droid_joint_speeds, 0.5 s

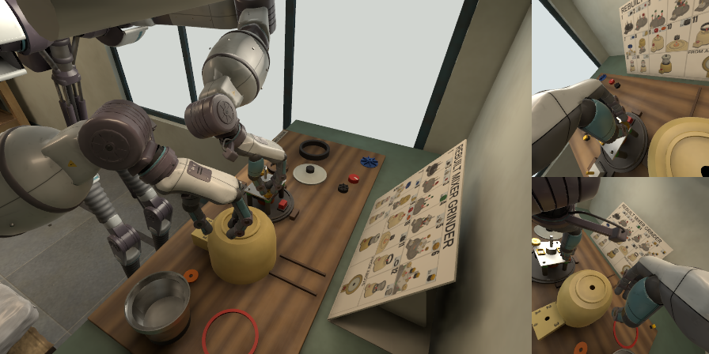R joints 66 46 -40 104 60 -75 10, 745 -216 197, 0 1 -100, 86 51 1, 27, tips 22 34 153, 33 82 155, 9 82 155. L joints 108 17 -107 94 63 -100 135, 725 5 126, 1 0 -100, -55 -83 -1, 4, tips 23 -45 153, 34 -71 155, 9 -69 153. Torso joints 517. Base. Camera 1026 -508 629, -40 67 -62, 87 50 -2

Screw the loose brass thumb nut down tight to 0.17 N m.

[-0.01, 0.00, 0.00, 0.00, 0.00, 0.00, 0.00, 0.77, 0.000, 0.000, 0.000, 0.000, 0.000, 0.000, 0.000, 0.000, 0.000, 0.09, 0.39, -0.13, 0.36, -0.45, 1.05, -1.36, 0.95, 0.000, 0.000, 0.000, 0.000, 0.001, -0.002, -0.001, -0.003, 0.002, 0.001, 0.000, 0.000, 0.000]
